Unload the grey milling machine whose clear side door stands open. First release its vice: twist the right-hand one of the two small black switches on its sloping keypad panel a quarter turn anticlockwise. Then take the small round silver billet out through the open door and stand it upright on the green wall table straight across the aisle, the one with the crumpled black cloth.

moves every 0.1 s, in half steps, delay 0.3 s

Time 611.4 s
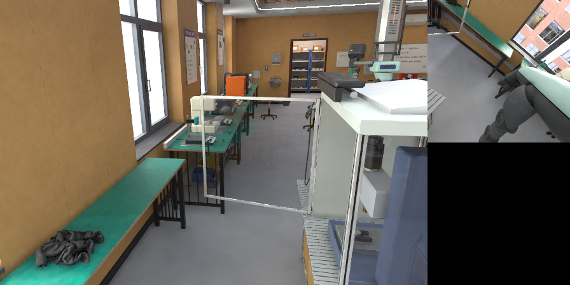C517 R708640858500600500402500518096t515488623i526605624m505606625r484606622l460602603e783655850

hold
R500496500
R500484500e500484500
R500470500e502468499
R500458500e500458500
R500450500e493454500
R500448500e493454500
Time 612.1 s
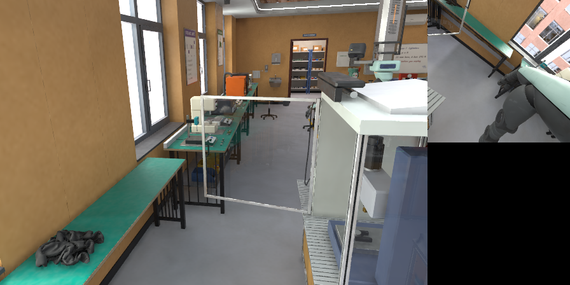C517 R708637858500600500402500518096t515488623i526605624m505606625r484606622l460602603e783653850

R500456500e498458501
R500460500e500460500
R500460500e500460500
R500460500e500460500
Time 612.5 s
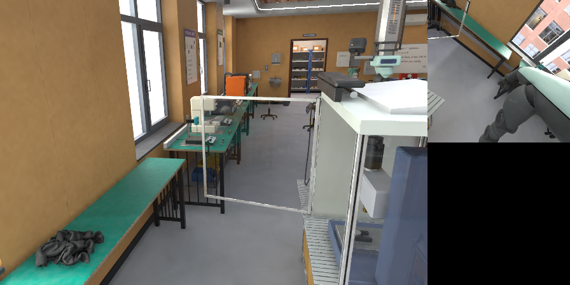C517 R708627858500600500402500518096t515488623i526605624m505606625r484606622l460602603e782644850

R500462500e502460499
R500460500e500460500
R500464500e503462500
R500474500e510466497
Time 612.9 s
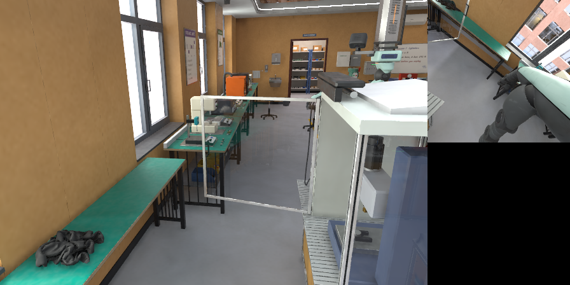C517 R708618858500600500402500518096t515488623i526605624m505606625r484606622l460602603e782635850

R500490500
hold
hold
hold
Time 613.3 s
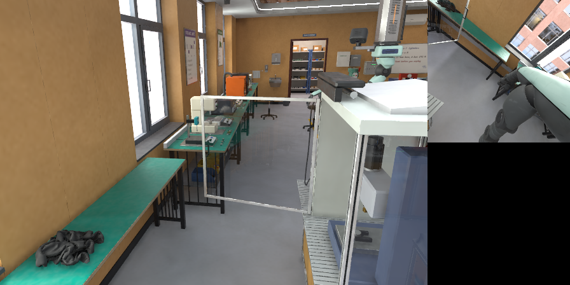C517 R708611858500600500402500518096t515488623i526605624m505606625r484606622l460602603e783626850

hold
hold
B501498502
B502495506
B503492511
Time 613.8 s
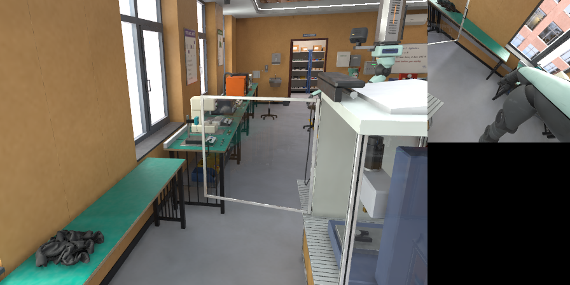C517 R708611858500600500402500518096t515488623i526605624m505606625r484606622l460602603e783626850

B505489515
B506485520
B508481524
B509478528
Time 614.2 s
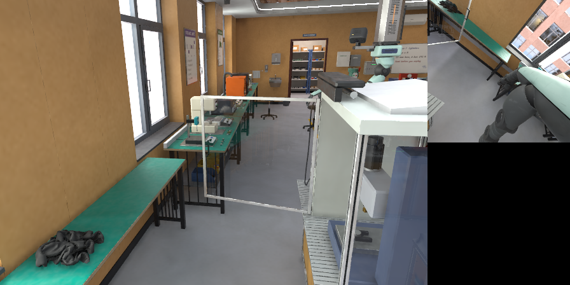C517 R707611857500600500401500516096t515488623i526605624m505606625r484606622l460602603e783626851

B511475532
B512473536
B513470540
B514467544
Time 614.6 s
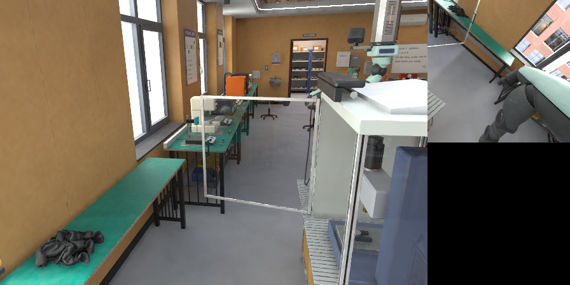C517 R704611857500600500400500508096t515488623i526605624m505606625r484606622l460602603e780626856

B516464548
B518461552
B519458555
B520456558
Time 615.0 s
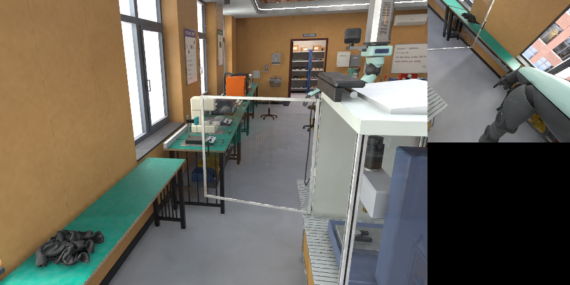C517 R700611855500600500400500495096t515488623i526605624m505606625r484606622l460602603e776626864

B521453561
B523451564
B524449567
B525448570
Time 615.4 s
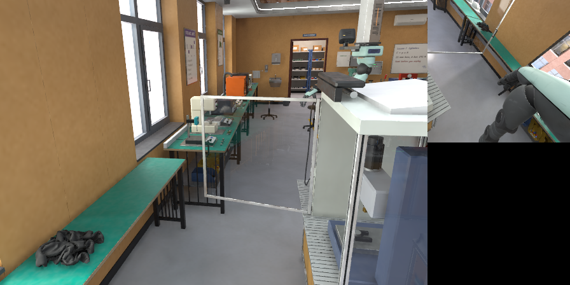C517 R694611852500600500402500478096t515488623i526605624m505606625r484606622l460602603e768626874

B526446573
B527444575
B527442577
B528441579
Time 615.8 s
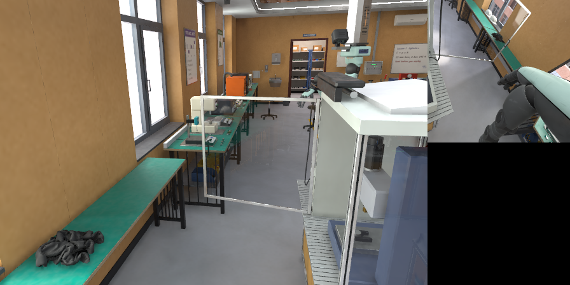C517 R688611847500600500409500458096t515488623i526605624m505606625r484606622l460602603e755626884

B529440581
B530439582
B530438583
B531437584
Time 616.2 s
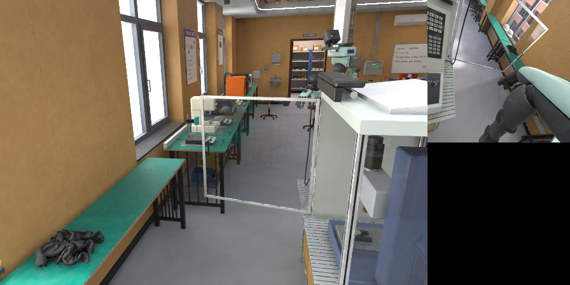C517 R682611840500600500422500438096t515488623i526605624m505606625r484606622l460602603e740626892

B531436585
B532436586
B531436586
B531436586
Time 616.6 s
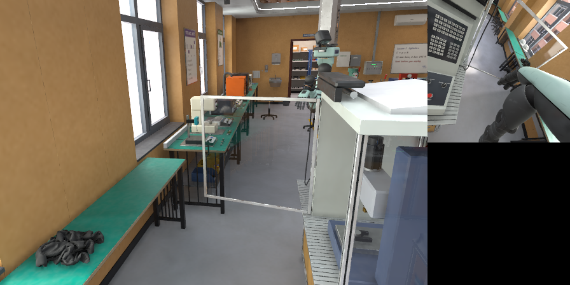C517 R678611831500600500440500420096t515488623i526605624m505606625r484606622l460602603e721626896

B531436586
B532436586
B532436585
B531437585
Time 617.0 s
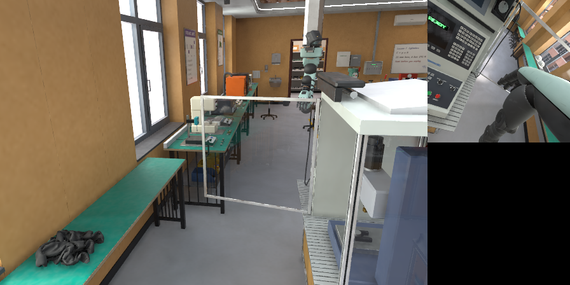C517 R676611822500600500463500407096t515488623i526605624m505606625r484606622l460602603e701626895

B530438584
B529439582
B529439581
B529441579
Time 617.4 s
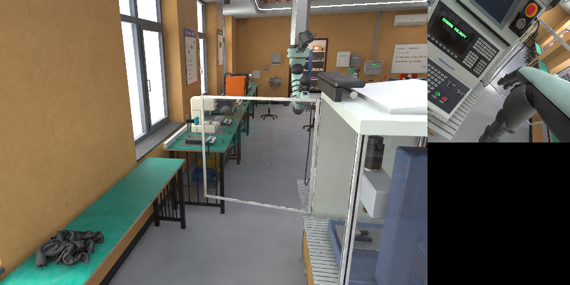C517 R677611812500600500488500401096t515488623i526605624m505606625r484606622l460602603e682626889

B528442577
B527444575
B526445573
B525447571
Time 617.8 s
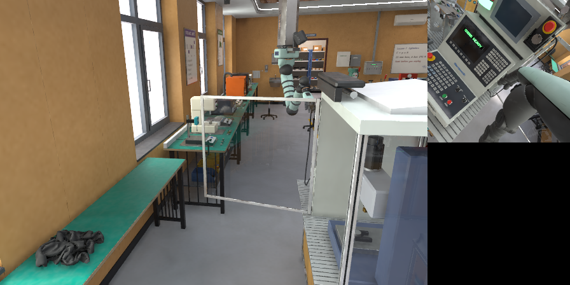C517 R681611803500600500513500401096t515488623i526605624m505606625r484606622l460602603e666626879

B524449568
B522451565
B521453562
B520456559
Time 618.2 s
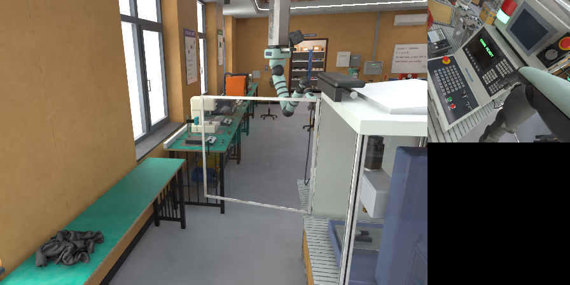C517 R685611796500600500535500406096t515488623i526605624m505606625r484606622l460602603e654626866

B519458556
B518461552
B517464548
B515466545
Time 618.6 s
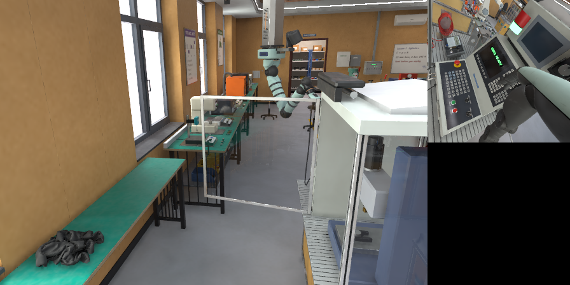C517 R690611791500600500552500414096t515488623i526605624m505606625r484606622l460602603e646626854

B513469541
B512472537
B511475532
B509478528
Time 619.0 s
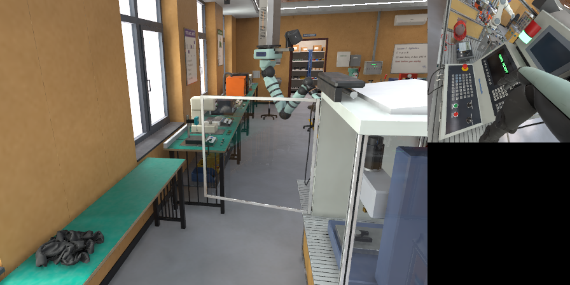C517 R695611788500600500564500423096t515488623i526605624m505606625r484606622l460602603e642626843

B508481525
B507484521
B505488516
B503491511
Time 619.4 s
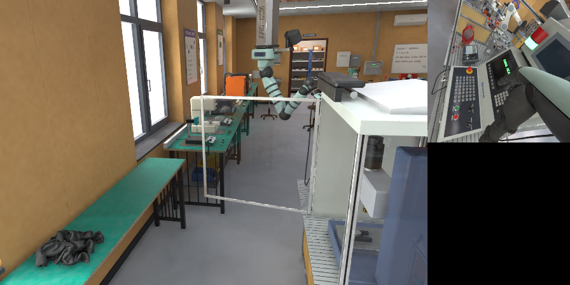C517 R698611786500600500571500429096t515488623i526605624m505606625r484606622l460602603e640626836

B502495507
hold
hold
hold
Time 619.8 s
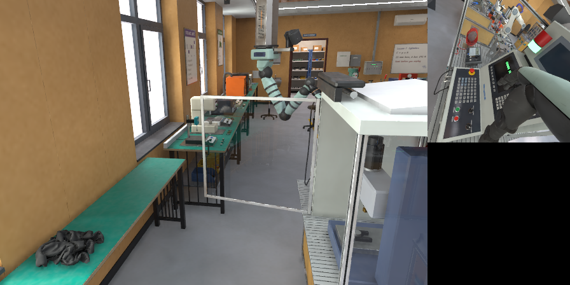C517 R700611785500600500574500432096t515488623i526605624m505606625r484606622l460602603e639626832

hold
E495500
E478501
E453502
E425503
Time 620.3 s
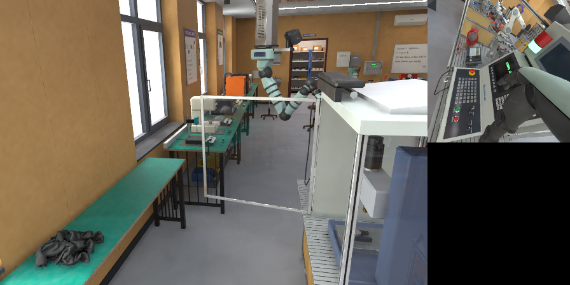C517 R700611786500600500574500433096t515488623i526605624m505606625r484606622l460602603e640626832

E397503
E373504
E354505
E340506
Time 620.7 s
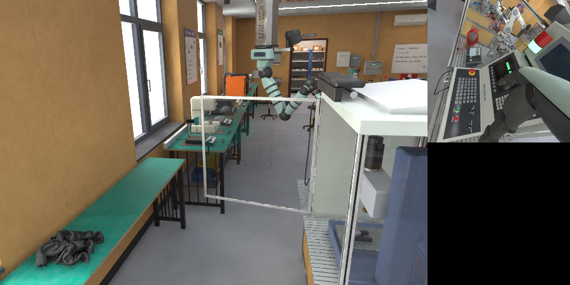C517 R700611785500600500574500433096t515488623i526605624m505606625r484606622l460602603e639626832

E333506
E332506
E338505
E351505
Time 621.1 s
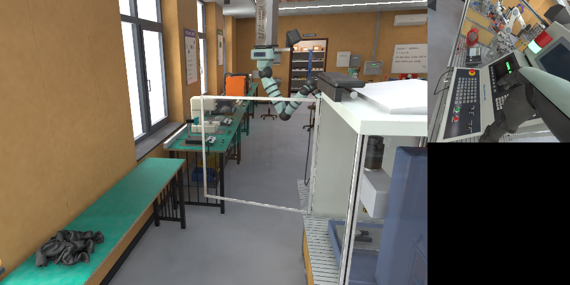C517 R700611785500600500574500433096t515488623i526605624m505606625r484606622l460602603e639626832

E370504
E394504
E422503
E452502
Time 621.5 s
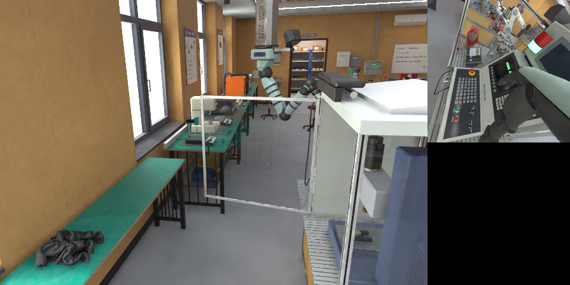C517 R700611785500600500574500433096t515488623i526605624m505606625r484606622l460602603e639626832

hold
hold
hold
hold
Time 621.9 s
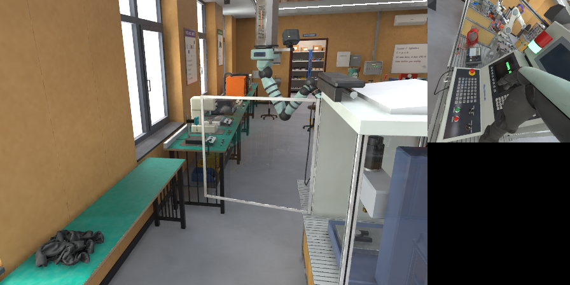C517 R700611785500600500574500433096t515488623i526605624m505606625r484606622l460602603e640626832

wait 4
Rr501484501l501495502
Rr504456492l506472506
Rr505438465l512443490
Rr503452448l511442461
Rr501478457l506467454
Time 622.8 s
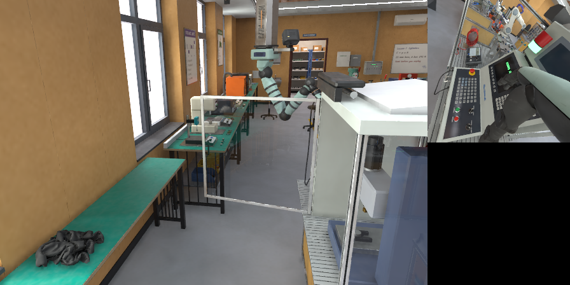C517 R700611785500600500574500433096t515488623i526605624m505606625r484603622l461601604e639626832

Rl501493469
Rr500499493l499501488
R500502500t500501500i500499500m500499500r500500496l500500495
R506520500502502496500t500504501i500496501m500495500r500501497
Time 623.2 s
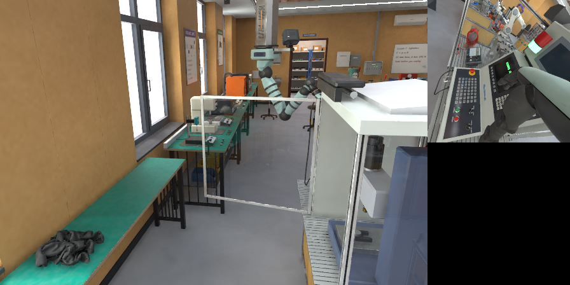C517 R700611785500600500574500433096t515488623i526605624m505606625r489540575l473536573e639626832

R512542501505504490500t500507501i499493501m500492500
R512564501507506486500t500509501i499491501m500490500
R510578497507508484500t500511501i499490500m500490500
R504590496503512484500t500511500i499490500m500489500
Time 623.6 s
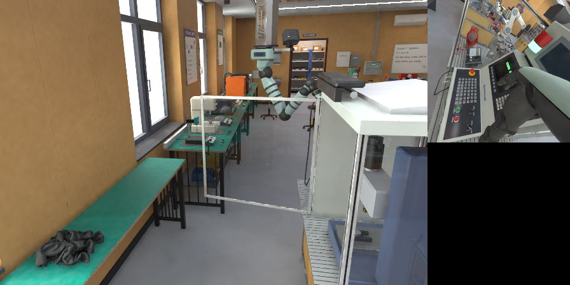C517 R701613785501600501574500432096t515489623i526604625m505605625r489540567l473538560e639627833

R498596496501514486500t500511500i499490500m500489500
R492598498499514490500t500511500i499490500m500489500
R492594498496512492500t500511500i499489500m500489500
R492594502492510496500t500511500i499490500m500489500
